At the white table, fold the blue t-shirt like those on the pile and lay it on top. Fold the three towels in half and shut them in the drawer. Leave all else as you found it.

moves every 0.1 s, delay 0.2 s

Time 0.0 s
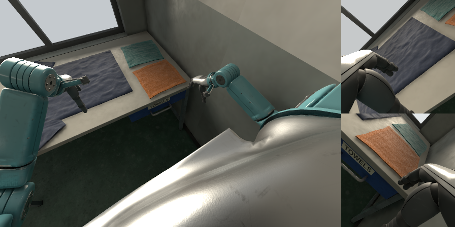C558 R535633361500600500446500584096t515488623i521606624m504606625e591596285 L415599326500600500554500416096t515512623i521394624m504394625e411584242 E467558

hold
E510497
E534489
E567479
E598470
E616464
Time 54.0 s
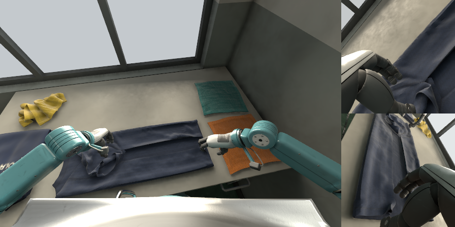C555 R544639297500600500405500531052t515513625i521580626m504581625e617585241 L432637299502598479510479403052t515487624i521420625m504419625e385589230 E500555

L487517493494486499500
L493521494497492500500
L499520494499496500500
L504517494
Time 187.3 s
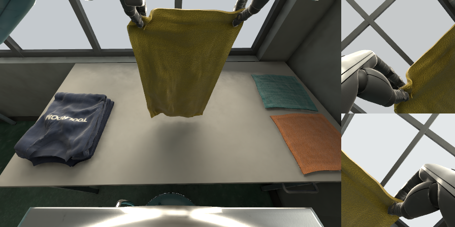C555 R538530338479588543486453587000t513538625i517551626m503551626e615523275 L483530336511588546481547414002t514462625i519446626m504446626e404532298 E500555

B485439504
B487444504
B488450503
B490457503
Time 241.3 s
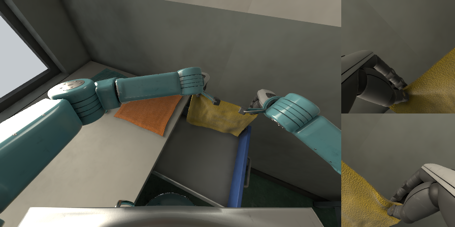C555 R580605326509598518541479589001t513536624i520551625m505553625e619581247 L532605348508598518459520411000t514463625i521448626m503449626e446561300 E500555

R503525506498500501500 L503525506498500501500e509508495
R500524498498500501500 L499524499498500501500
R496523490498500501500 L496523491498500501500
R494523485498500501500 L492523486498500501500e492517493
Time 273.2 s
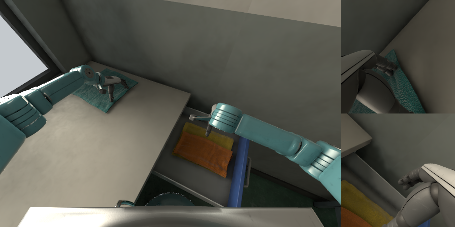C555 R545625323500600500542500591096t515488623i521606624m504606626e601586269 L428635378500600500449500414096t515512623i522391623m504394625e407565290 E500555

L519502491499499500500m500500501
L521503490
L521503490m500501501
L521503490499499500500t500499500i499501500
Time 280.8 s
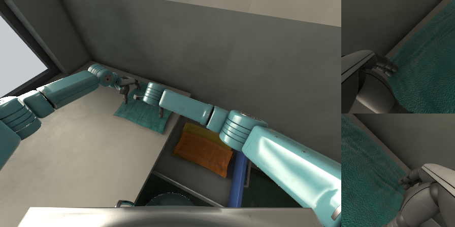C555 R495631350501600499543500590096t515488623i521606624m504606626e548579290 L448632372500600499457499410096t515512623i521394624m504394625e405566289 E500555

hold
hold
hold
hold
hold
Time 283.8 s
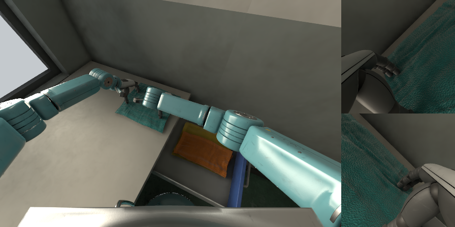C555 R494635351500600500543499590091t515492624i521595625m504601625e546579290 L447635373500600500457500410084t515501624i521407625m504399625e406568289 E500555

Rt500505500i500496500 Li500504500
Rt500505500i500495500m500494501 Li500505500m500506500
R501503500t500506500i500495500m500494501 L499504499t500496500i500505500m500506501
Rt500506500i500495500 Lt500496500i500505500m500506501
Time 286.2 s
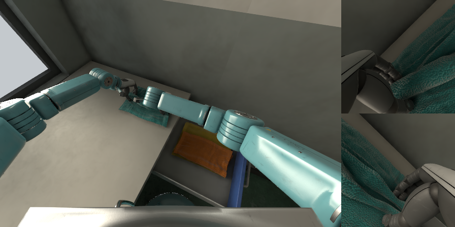C555 R494635351500600500543500590035t515519624i521567625m504571625e546579290 L448635373500600500457500410031t515479625i522437626m504429625e406567289 E500555

R501503499t501505500i500494500m500496500 Lt500494500i499507500m500505500
Rt500505500i500494500m500496500 Lt500494500i499508499m500505500
Rt500506500i500493499m500496500 Lt500494500i500508499m500505500
R500504500t500506500m500495500 Lt500494500i500507498m500505500
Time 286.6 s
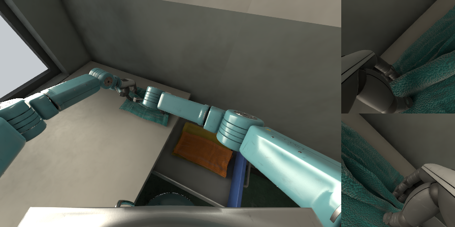C555 R494635351500600500543500590027t515522624i521562626m504567625e546579290 L448635373500600500457500410019t515474625i521444626m504435625e406567289 E500555

Rt500507499i500498499 L499504499t500493499i500506498m500505500
Rt500507500m500496501 Lt500497499m500505500
Rt500507499i500501500m500496500 Lm500505500
R501503500t500506500m500495500 Lm500505500
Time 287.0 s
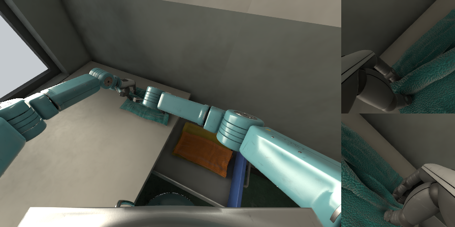C555 R494635351500600500543500590018t515526625i521557625m504561625e546579290 L447635373500600499457499410009t516470625i521451625m504441625e406567289 E500555

Rt500501499m500494499 Lm500505500
Rm500494500 L498505499m500505500
Rm500494499 Lm500506500
Rt500501500m500494500 Li500499501m500506500
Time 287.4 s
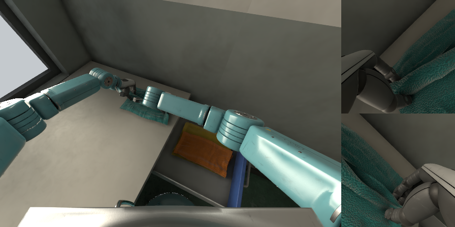C555 R494635350500600500543500590015t515529625i521559625m504558626e546579290 L448635373500600499457499410007t516471625i521451625m504445626e406567289 E500555

Rm500496499 Lm500506500
Rt501509498i500495498m500497498 Lt500490498i499503499m500502499
Rt501517496i499490497m500495497 Lt501482495i499509496m500503497
Rt502523493i499487495m500493496 Lt501476492i498513494m500505496
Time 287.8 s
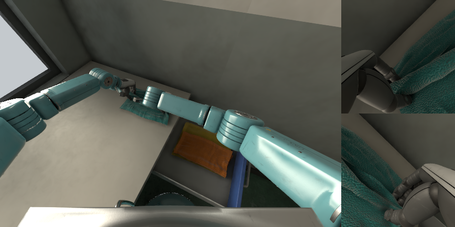C555 R494635351500600500543500590014t515527625i521559625m504554626e546578290 L447635373500600500457500410005t516470625i521451625m504451626e406567289 E500555

L499504500
Rt502518494 L499504500
L498504500
hold
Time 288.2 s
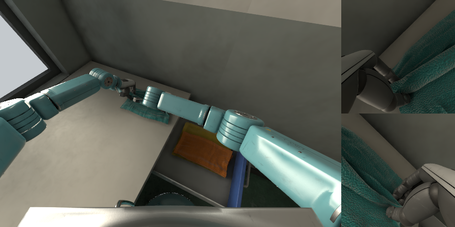C555 R494635351500600500543500590007t515533623i521555624m504554625e546579290 L448635373500600499457499410002t514468624i517451625m504451624e406567289 E500555

Ri500489496m501492496
hold
R501504500m501492497
hold
L498505500
Rt501518494m501492496
Ri498489496
Rm500491496
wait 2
R501497499500500499500i500488495e503496503 L498497500
R501488499e506490508 L497488500501500500500
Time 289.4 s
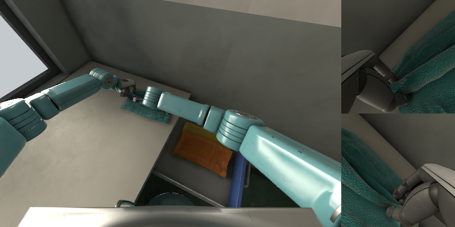C555 R494635351500600500543500590006t515533624i520555625m503554626e546578290 L448635373500600499457499410002t514468624i517451625m503452624e406568289 E500555

R501478500501500499500t502519494e508483512 L498476500503500500500
R501469499502500499500e509477515 L500468499503500499500
R503465498503500499500e510473516 L502465498503500498500
R504465497503500498500e511472514 L504465497503500498500
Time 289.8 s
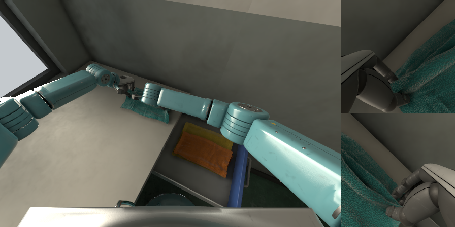C555 R494628350501600502543498590006t516533624i522555625m503553626e548574293 L447628372500600502456501410002t514467624i517451625m503452624e403565288 E500555

R507468496504500498500m502491496e511478511 L506468496504500498500
R509473495503500498500e512486507 L509472495504499498500
R515478494502500498500e517491505 L515478494503499499500
R521481494502500499500 L521482493502500499500
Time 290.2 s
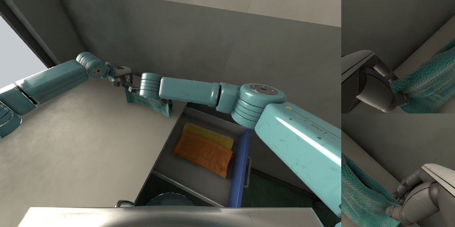C555 R496614349503600507543492590006t516534624i522555625m504554626e553564299 L449614371503600507457508410002t514467624i517450625m503452625e397560287 E500555

R529485493502500499500 L528485492502500499500
R534487492502499499500 L532487491502499499500
R535491491502499499500 L535490490
R534494491e534496496 L535493490501500499500
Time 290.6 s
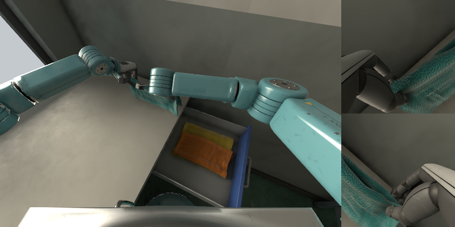C555 R506606346505599511542488590006t516534624i522555625m505554626e563561300 L459606368504599511458512410002t514467624i517450625m503451625e397559287 E500555

R533497491 L533496490501500499500
R532498491500500499500 L531499491
R532499491 L531500491
R532499491 L532499491
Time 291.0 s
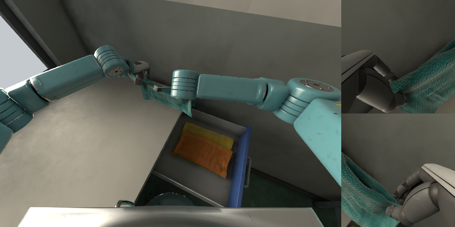C555 R521603342506599512541486590006t516534624i522555625m505554626e578560298 L474603364505599512459513410001t514467624i517450625m503451625e403560290 E500555

R532499491e531496488 L532499490e519501509
R532499491e531494487 L532499490e520500509
R533499491e531495485 L533499491e522501508
R532500491e530496483 L532500491
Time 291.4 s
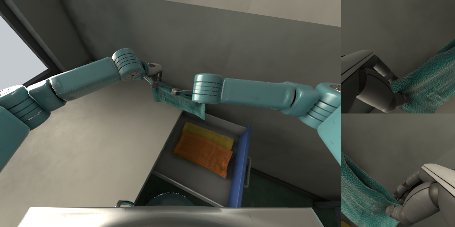C555 R535603338506599513541486590006t516534624i522555625m505554626e591559294 L488603360505599512459513410001t514467624i517450625m503451625e411562294 E500555

R525500492 L525500492
R517500494 L517500495
R508500497 L509501498
hold
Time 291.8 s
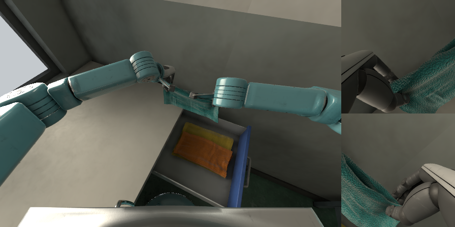C555 R547603335506599513541486590006t516534624i522555625m505554626e603557287 L500603356505599512459513410001t514467624i517450625m503451625e419562297 E500555

L500500499
R500500500
hold
hold
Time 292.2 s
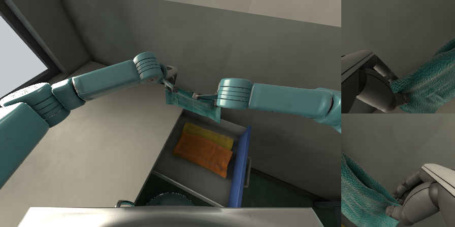C555 R548603334506599512541486590006t516534624i522555625m505554626e605557286 L501603356505599512459513410001t514467624i517450625m503451625e422563297 E500555

hold
hold
hold
hold
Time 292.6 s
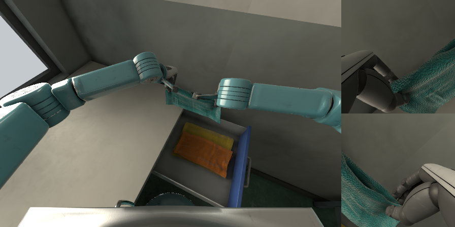C555 R548603334506599512541486590006t516534624i522555625m505554626e605557286 L501603356505599512459513410001t514467624i517450625m503451625e421563297 E500555

hold
hold
hold
hold
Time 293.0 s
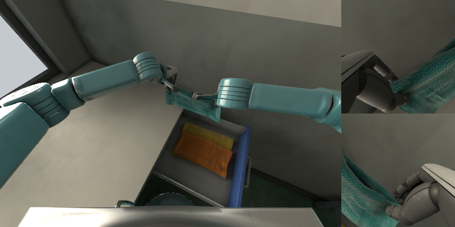C555 R548603334506599512541486590006t516534624i522555625m505554626e605557286 L501603356505599512459513410001t514467624i517450625m503451625e421563297 E500555

hold
hold
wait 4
R515501496 L515501496
R530503492 L530502492
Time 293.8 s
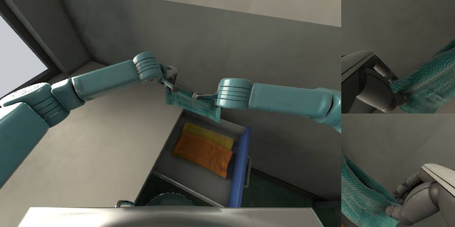C555 R548603334506599512541486590006t516534624i522555625m505554626e605557286 L501603356505599512459513410001t514467624i517450625m503451625e421563297 E500555

R537505490 L538504489
R536506490 L536507489
R532509491e525492473 L532509491
R529511492 L529510492
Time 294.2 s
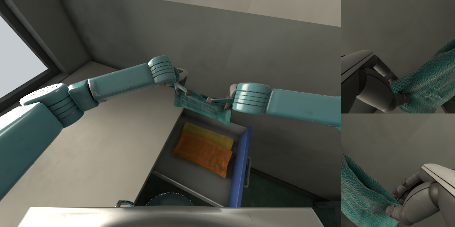C555 R560604331506599512541486590006t516534624i522555625m505554626e614556278 L513604352505599512458513410001t514467624i517450625m503451625e430564299 E500555

R525512493 L526512492e522504499
R521514493 L522514493501500499500e519504498
R517516494 L517515495
R514517496 L514517496500500500500
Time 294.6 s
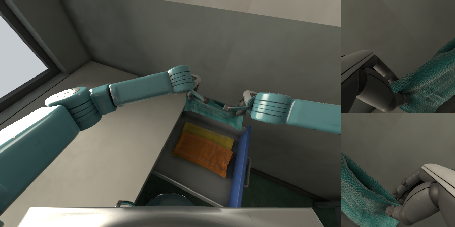C555 R572609328506599512541486590006t516534624i522555625m505554626e623554267 L525609349505599512459513410001t514467624i517450625m503451625e441566298 E500555

R511523497500500501500 L511523496
R508528497 L508528497
R506531498499500501500 L505531498499500500500
R503530498 L503531498
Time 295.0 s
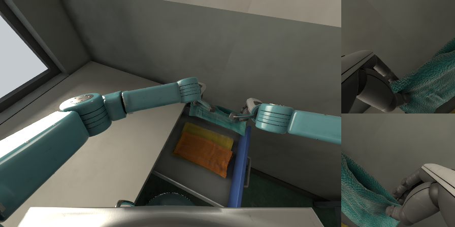C555 R577618326505599512541487590006t516534624i522555625m505554626e626555262 L531618347505599512459514410001t514467624i517450625m503451625e447570296 E500555

R500526495 L500526495499500501500
R497521492499500500500 L497520492
R495517490 L495517490499500500500
R494515488499500501500e497505502 L494516488499500500500e492507497
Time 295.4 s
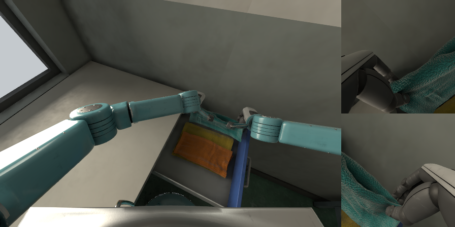C555 R578630324505599511541488590006t516534624i522555625m505554626e625559260 L532630345505599511459512410002t514467624i517450625m503451625e451575293 E500555

R493514486499500501500 L494514486
R493511486499500501500 L493512486499500501500
R493510484 L493511485498500501500
R493509484499500500500 L493509484
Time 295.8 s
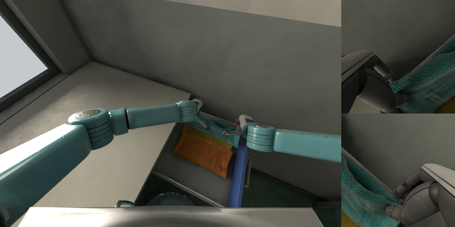C555 R576636319504599509542490590006t516534624i522555625m505554626e624562261 L529636340504599510458511410002t514467624i517450625m503451625e448579291 E500555

R494508485498500500500 L493507485498500500500
R494507486 L493507486498500501500
R494507487499500501500 L494507487
R494507487498500501500 L494507487499500501500
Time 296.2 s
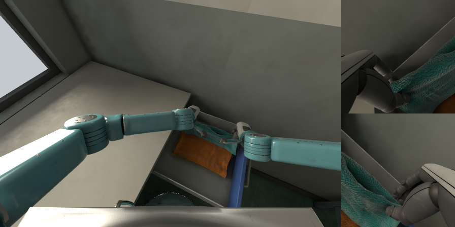C555 R573640312504600507542492590006t516534624i522555625m505554626e623565260 L526640333504600507458508409002t514467624i517450625m503451625e444582289 E500555

R494507488 L494507488498500501500
R494507488499500501500 L494507488
R495507488498500501500 L494508488498500501500e494502498
R495507487 L495508487e495502498
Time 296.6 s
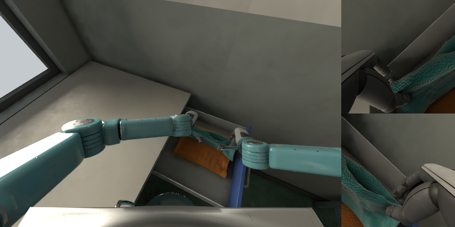C555 R570643307502600506542494591006t516534624i522555625m505554626e622567259 L524643328502600506458506409002t514467624i517450625m503452625e441584288 E500555

R494508488498500501500 L495507488498500501500
R494508488498500501500 L494507488498500501500
R494507488498500501500 L494507488498500501500
R494507488e497504501 L495508488
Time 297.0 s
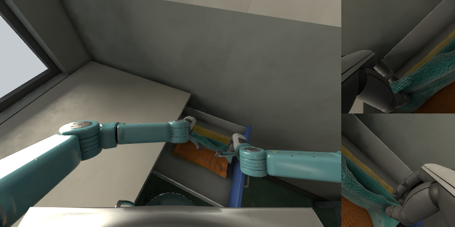C555 R568646301501600503542497591006t516533624i522555625m505553626e622569259 L521646322501600503458503409002t514467624i517450625m503452625e439586286 E500555

R495508488498500501500 L495508488498500500500i502514494
R495508488498500501500 L494508488498500501500
R495509488498500501500 L494508488498500501500
R495508488498500501500 L495509488497500501500
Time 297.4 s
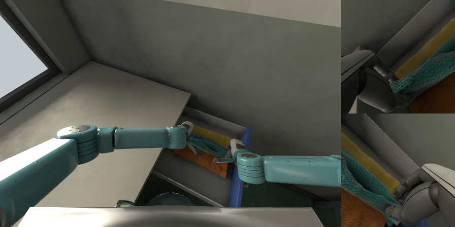C555 R565650296500600500542500591006t516533624i522555625m505553626e620572259 L519650317500600501458501409002t515467624i518450625m503452625e437588284 E500555

R495509488497500501500 L495509489497500501500
R495509489497500501500 L495509489498500501500
R495509489498500501500 L495509489498500501500
R495509489498500501500 L495509489498500501500
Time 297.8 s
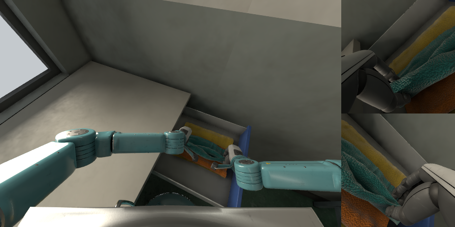C555 R563653291498600497542503591006t516533624i522555625m505553626e619574258 L516653312499600497458497409001t515467624i520451625m503452624e435590282 E500555

R496507491498500501500 L496507492498500501500
R497505494 L497505494498500501500
hold
R499501499499500500500
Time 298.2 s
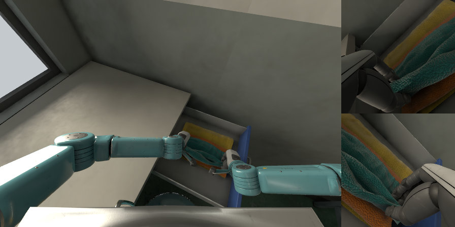C555 R561657287497600494542506591006t516533624i522554625m505553626e618577257 L515657308497600494458494409001t515467624i520451625m503452624e434592280 E500555

R500500500
hold
hold
R499500500 L500501499
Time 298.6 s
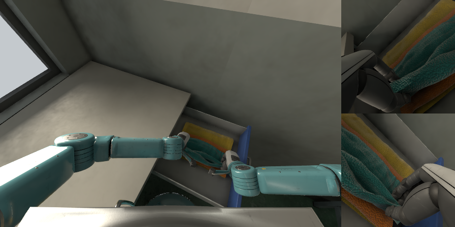C555 R561657286497600493542507591006t516533624i522554625m505553626e618577257 L514657307497600494458493409001t515467624i520451625m503452624e433592280 E500555

R499500499t500512496i498495498m499498498 Lt501486496i501506498m501498500
R499501498t499496499i499510500m499512499 L499502498t500502499i502485502m501488500e499499502
R499501497t499484500i499521500m499523499 L499501498t500515500i501476501m500476502
R498501497500500501500t499482500i500522500m500522499 L499501497t499519500i500475500m500473501
R498500497499500501500t499483501i500518500m500516500 L499500497499500501500m500481500
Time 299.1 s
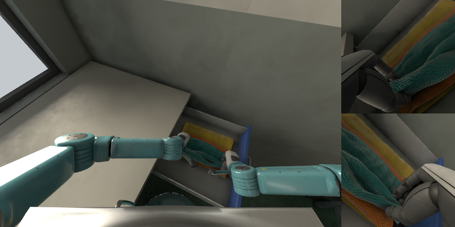C555 R561657286497600494542507591009t516533624i521557625m504556626e618577257 L514657307497600494458493409003t516467624i521448626m504448625e433592280 E500555

R498499496t500493500i500507500m500507500 L498499496t500508500i500491499
R498499496i500501500m500502500 L498498496499500500500t500502500
R498499496499500501500e500498503 L498499496499500500500m500499500
R498499496498500501500t500501500 L498499496498500501500
